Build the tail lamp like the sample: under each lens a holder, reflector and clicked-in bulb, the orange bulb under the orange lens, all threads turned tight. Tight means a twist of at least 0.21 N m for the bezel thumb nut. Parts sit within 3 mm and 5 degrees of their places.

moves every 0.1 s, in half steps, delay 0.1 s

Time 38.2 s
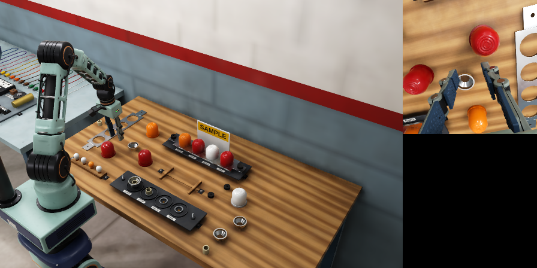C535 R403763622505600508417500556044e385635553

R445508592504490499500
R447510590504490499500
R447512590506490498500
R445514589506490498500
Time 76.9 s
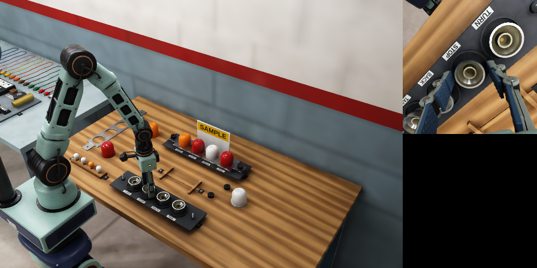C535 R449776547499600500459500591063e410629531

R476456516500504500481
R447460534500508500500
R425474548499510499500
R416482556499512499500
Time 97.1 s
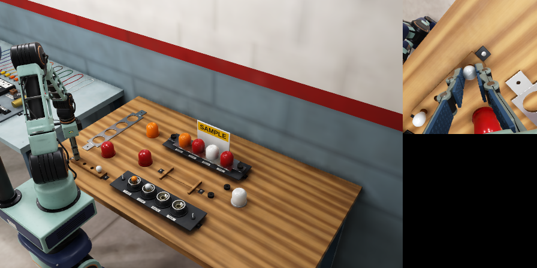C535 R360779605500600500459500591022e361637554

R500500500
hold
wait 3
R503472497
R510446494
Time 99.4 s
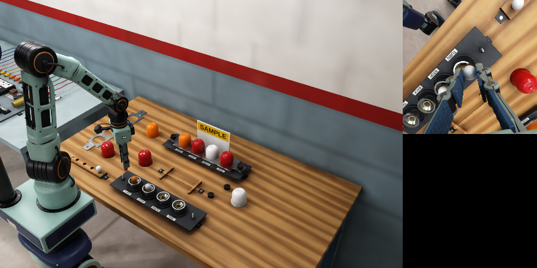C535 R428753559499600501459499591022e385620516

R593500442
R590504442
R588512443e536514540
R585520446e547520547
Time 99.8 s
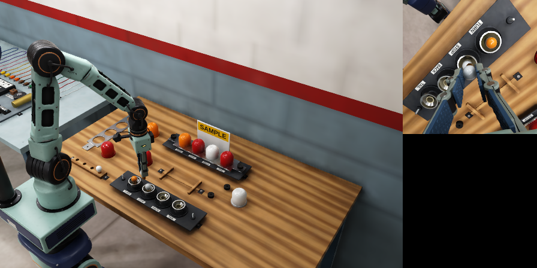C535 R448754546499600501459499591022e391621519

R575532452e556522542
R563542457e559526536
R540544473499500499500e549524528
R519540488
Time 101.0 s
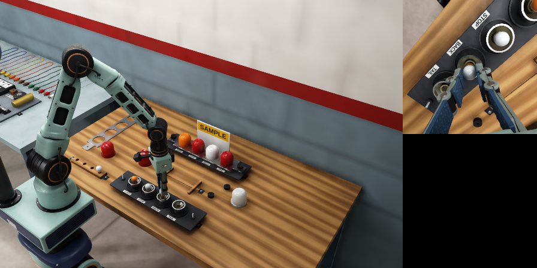C535 R465767535499600500459500591022e409629532

R500522500
R500518500
R500514500
R500512500
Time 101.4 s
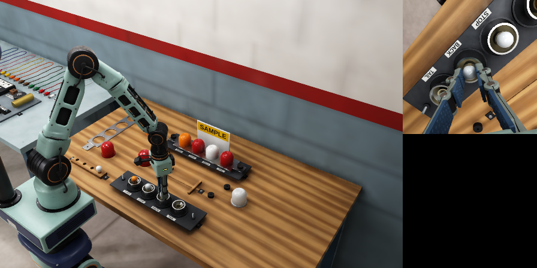C535 R465771535500600500459500591022e412631534

R500518500
R500522500
R499522499
hold
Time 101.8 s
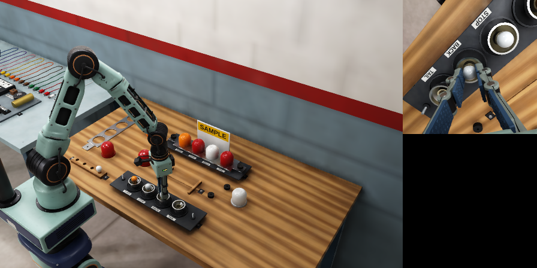C535 R465772535500600500459500591023e413632534

hold
hold
R499512499
R499506499499500501514
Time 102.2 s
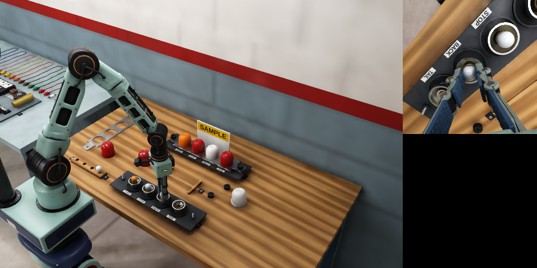C535 R465772535500600500459500591022e413632534

R499504499
hold
hold
R500498500
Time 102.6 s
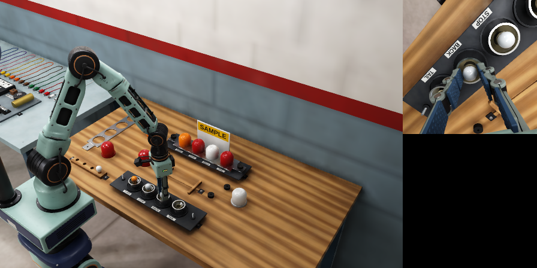C535 R465772535500600500459500591035e413632534

R499478501
R494454505500500500508
R468450521
R438458539
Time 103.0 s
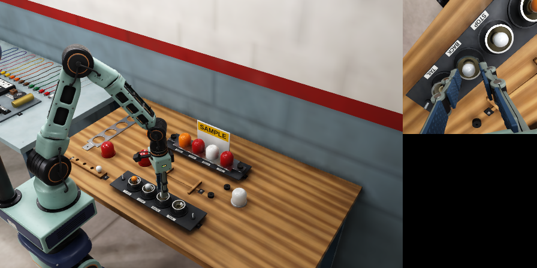C535 R463766536500600500459500591040e409629532

R423474549
R418486552
R416494553
R415498554
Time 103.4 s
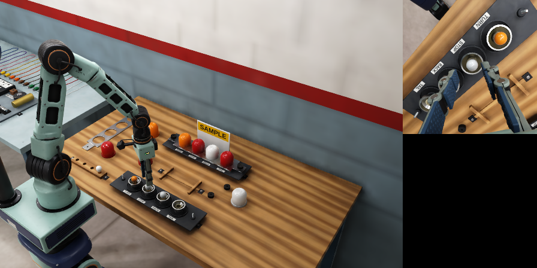C535 R447761547500600500459500591044e395624527

R415502554
R417504555
R417506555
R415506554
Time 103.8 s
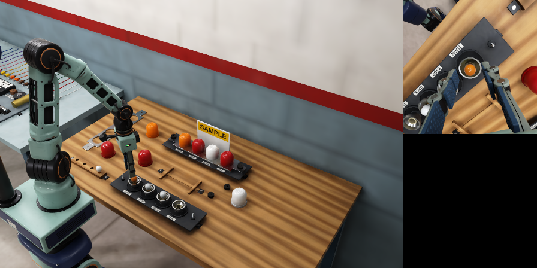C535 R428761559500600499459501591044e387622525

R416508553
R416512553
R417514555
R417516555
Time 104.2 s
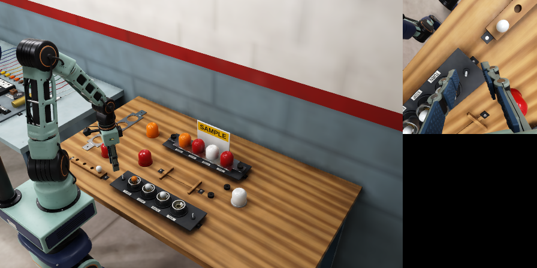C535 R407764573500600499459501591044e380623529

R425518548
R432520541
R449524532e474514534
R465526523
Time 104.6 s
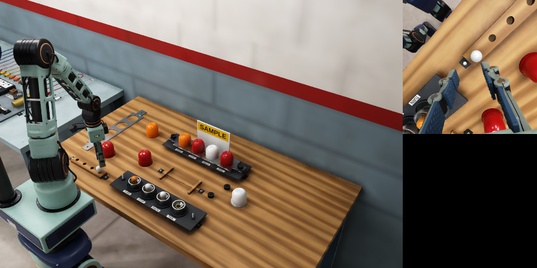C535 R393768581500600499459501591044e376625535

R484516512
R497504503
hold
hold
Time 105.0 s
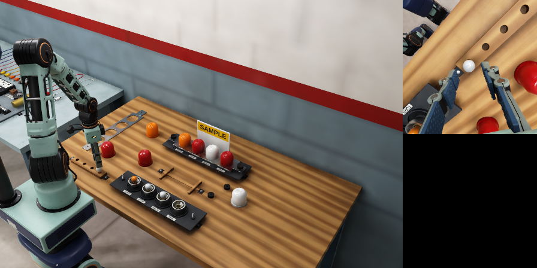C535 R390770583500600499459500591044e373627539

R499518499501500499500
R499536496
R500540497
R500530500
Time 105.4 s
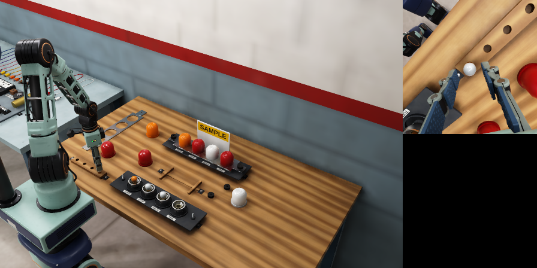C535 R390776583500600500459500591044e373628542

R500518500
R500508500
hold
hold
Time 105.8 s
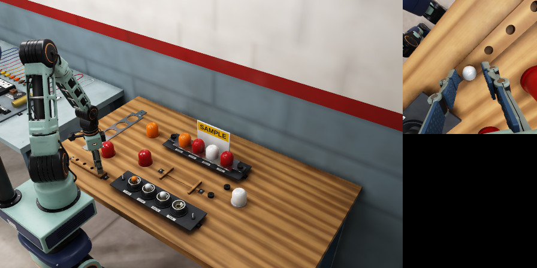C535 R390779583500600500459500591044e374631547

R500500500500500500474
hold
hold
hold
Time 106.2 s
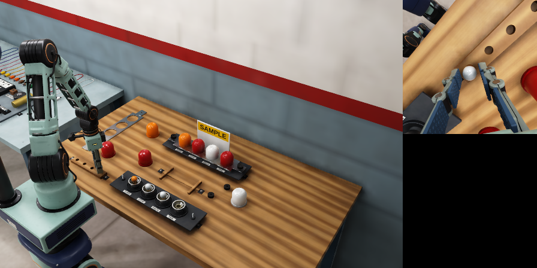C535 R390779583500600500459500591028e374631547

hold
hold
R500498500500500500495
hold
hold
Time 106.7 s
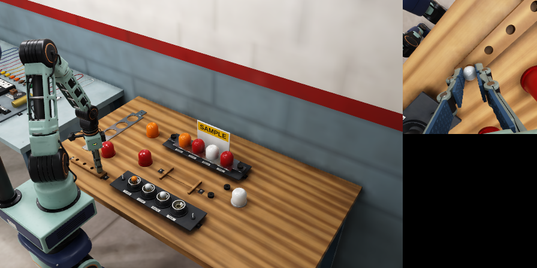C535 R390779583500600500459500591022e374631547

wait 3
R501474499
R506446495
R528432480500502500500
R554436465500504500500
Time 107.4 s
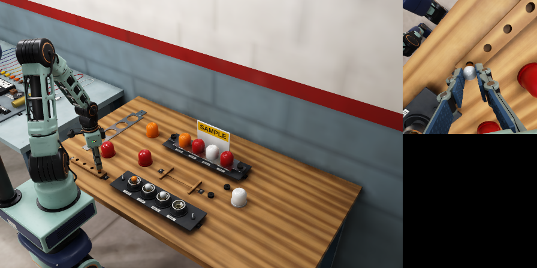C535 R390773583500600500459500591022e374627541

R574448453499504501500
R581458447
R583466445499504499500
R584470444
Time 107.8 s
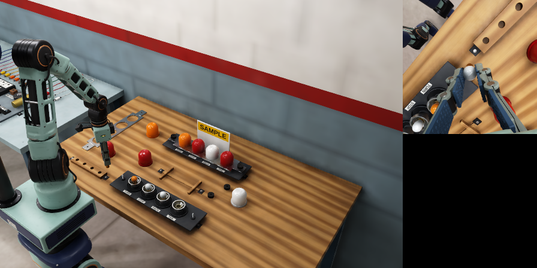C535 R405761573499600501461499592022e380622525

R587474444499504499500
R587478444
R587482447499504499500
R588486446
